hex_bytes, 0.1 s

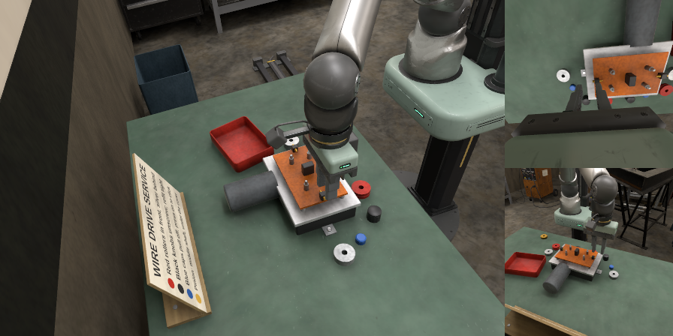R 74 525 450, -1 100 0, -30 0 96, 24. Camera 648, -8 71 70, 99 12 0

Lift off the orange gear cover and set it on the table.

7F98FD7F8800800800C79
